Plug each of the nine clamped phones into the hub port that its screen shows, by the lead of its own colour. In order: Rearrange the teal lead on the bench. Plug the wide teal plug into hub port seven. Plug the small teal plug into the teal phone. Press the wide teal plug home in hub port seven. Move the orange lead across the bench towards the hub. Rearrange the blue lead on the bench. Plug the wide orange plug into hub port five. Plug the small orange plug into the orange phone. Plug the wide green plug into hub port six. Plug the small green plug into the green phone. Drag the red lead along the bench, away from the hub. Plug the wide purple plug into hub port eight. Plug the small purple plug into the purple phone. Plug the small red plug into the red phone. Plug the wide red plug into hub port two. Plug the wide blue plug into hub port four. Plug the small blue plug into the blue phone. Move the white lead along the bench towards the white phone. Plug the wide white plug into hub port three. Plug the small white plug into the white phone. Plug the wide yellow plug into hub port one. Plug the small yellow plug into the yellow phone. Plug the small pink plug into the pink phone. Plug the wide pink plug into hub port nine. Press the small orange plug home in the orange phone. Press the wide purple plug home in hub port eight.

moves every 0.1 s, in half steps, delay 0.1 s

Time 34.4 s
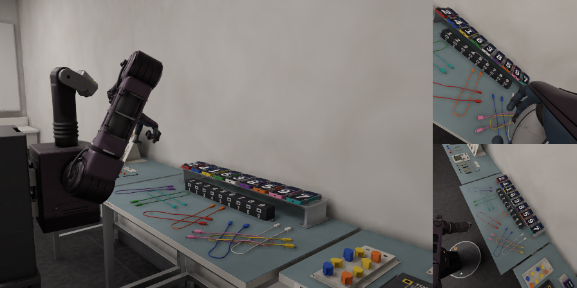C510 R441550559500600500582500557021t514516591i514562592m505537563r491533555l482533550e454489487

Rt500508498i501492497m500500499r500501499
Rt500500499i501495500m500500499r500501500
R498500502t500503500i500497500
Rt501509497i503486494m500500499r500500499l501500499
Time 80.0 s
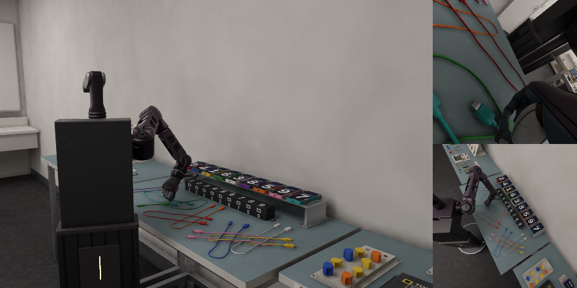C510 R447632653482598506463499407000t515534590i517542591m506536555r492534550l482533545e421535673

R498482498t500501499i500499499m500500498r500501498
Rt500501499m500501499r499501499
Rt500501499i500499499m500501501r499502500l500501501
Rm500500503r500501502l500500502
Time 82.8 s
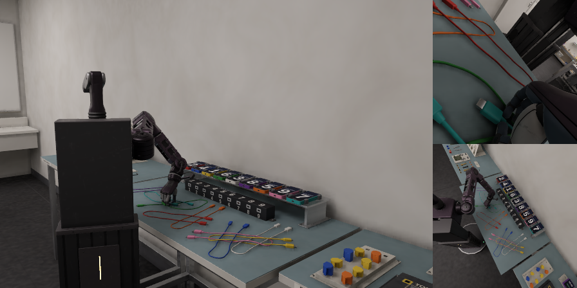C510 R448638653500600500458500409004t515528590i516551591m505537562r492534556l482533550e414543674

hold
hold
R500500498t500506500i500496500
Ri501495500
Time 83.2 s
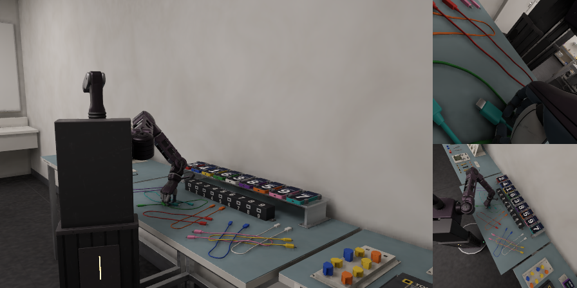C510 R448638653500600500458500409004t515527590i515552592m505537563r492534556l482533551e414543674

R500500498
R500500498t500503500i501495500
Rt500497500i500497500
Rt501503497i501494497m500500499r500500499l501500499
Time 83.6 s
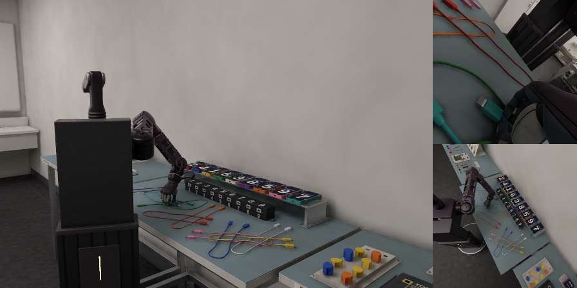C510 R448638653500600500458500409000t515531591i516548592m505537563r492534556l482533551e414543674

Rt501510494i502489493m500500497r500500497l501500498
Rt502515491i503486490
Rm500500497l501500498
Rt502513493i503487492m500500497r500500498l500500498
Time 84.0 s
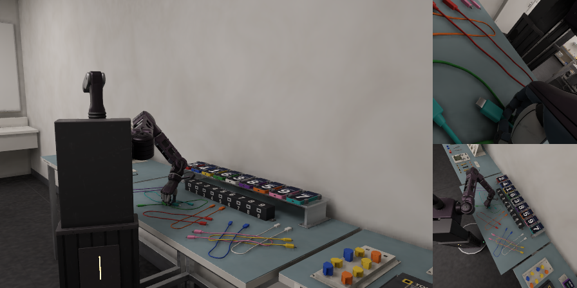C510 R448638653500600500458500409000t515533589i516545591m506537560r492534553l483533548e414543674

Rr500500498
Rm500500497r500500498l500500498
Rr500500498l500500498
hold
R498490498m500500498r500500498l500501498
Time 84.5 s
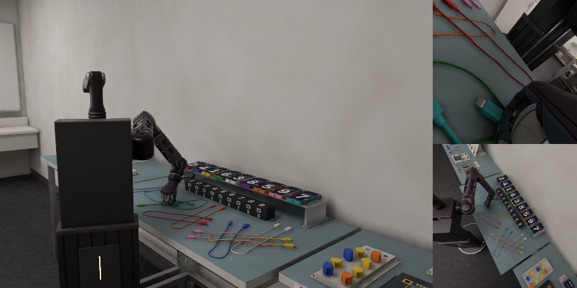C510 R448638653500600500458500409000t515532589i516545591m506537556r492533551l482533546e414543674

R498478498
R498468498
R498466498t502514492m500501498r500501498l500501498
R498468498
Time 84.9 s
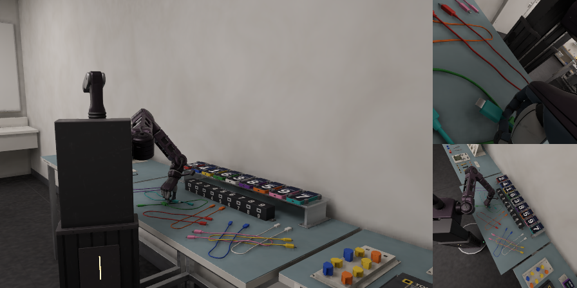C510 R448632653500600500458500409000t515533589i516545591m506537554r492534549l482534544e412539673

R500474498e499478494
R500484500
Rr500501499
hold
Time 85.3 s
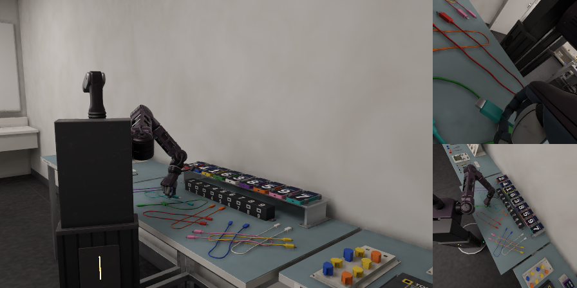C510 R448629653500600500458500409000t515533589i516545591m506538553r492535547l482535543e412535672

hold
R493486479498500498500
R485474458499502496500e494466487
R478484437497506492500e503464488
R477508429495508491500
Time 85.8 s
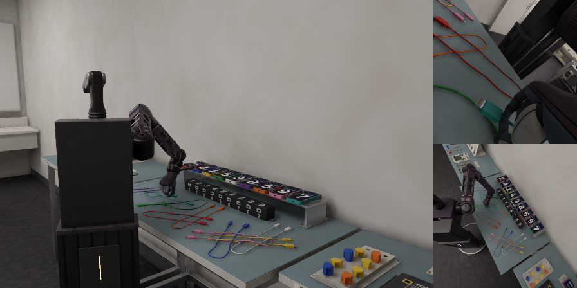C510 R446626647502600499457500410000t515533589i516545591m506538553r492535547l482535543e411530670

R484536454
R494554483498502498500
R498554498
R498538500
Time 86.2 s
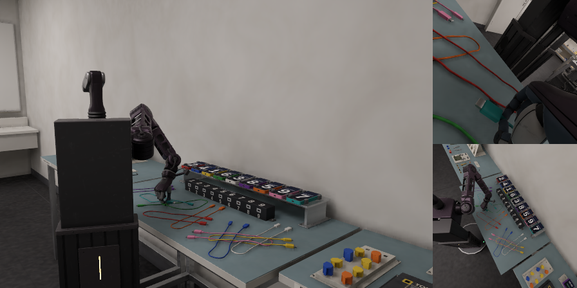C510 R444634639506600497454500411000t515533589i516545591m506538553r492535547l482535543e413538673

R498520498
hold
hold
hold
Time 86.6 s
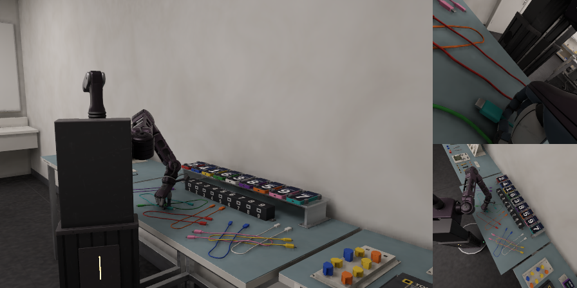C510 R444638639506600497454500411000t515533589i516545591m506538553r492535547l482535543e413541674

Rt501511494i502489493m500500501r499501501l500500501
Rt500501499i500500498m500499504r500499501l501499503
Rt499489501i498512500m500498507r500499504l501498506
Rt499485502i498516500m500500505r500498507l500499504
Rt499484503i498515501m500500503
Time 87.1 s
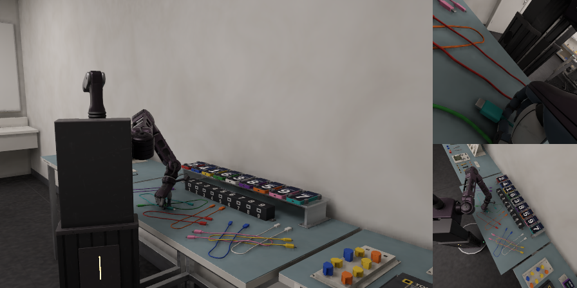C510 R444638639506600497454500411003t514528590i515551591m506536558r492534550l482533546e413541674

Rt500492501i499508501m500500504r500500504l500500501
Rt500497499i500502500r500500502l500500501
hold
R498492500r500500501l500500501
